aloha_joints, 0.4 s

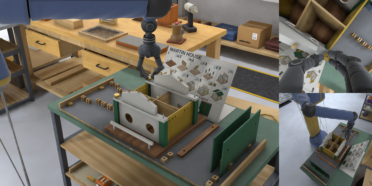R joints 85 30 -103 83 -74 -2 16, 844 -183 199, 0 0 -100, -60 80 0, 11, tips 0 -16 174, 15 14 176, -15 21 178. Torso joints 884. Base. Camera -241 -1313 968, 58 65 -49, 73 -68 -3
[1.490, 0.531, -1.806, 1.453, -1.290, -0.039, 0.287, 0.07, 0.000, -0.016, 0.174, 0.015, 0.014, 0.176, -0.015, 0.021, 0.178, 0.884, 0.000, 0.000, 0.000]

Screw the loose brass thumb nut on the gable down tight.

[1.487, 0.530, -1.808, 1.451, -1.286, -0.042, 0.282, 0.10, 0.000, -0.019, 0.174, 0.015, 0.015, 0.175, -0.015, 0.023, 0.178, 0.884, 0.000, 0.000, 0.000]
